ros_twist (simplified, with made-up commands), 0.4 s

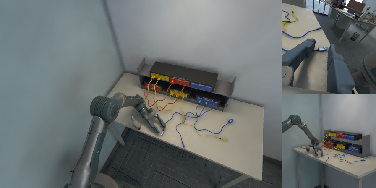R 521 -199 28, -49 -80 -34, -85 53 0, 41. Base. Camera 125 -372 945, 54 34 -77, 38 -91 -13

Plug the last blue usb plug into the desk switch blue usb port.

twist: {linear: {x: 0.003, y: -0.058, z: -0.012}, angular: {x: -0.01, y: 0.01, z: 0.00}}
gripper: {position: 0.041}
cmd_vel: {linear: {x: 0.000, y: 0.000}, angular: {z: 0.000}}
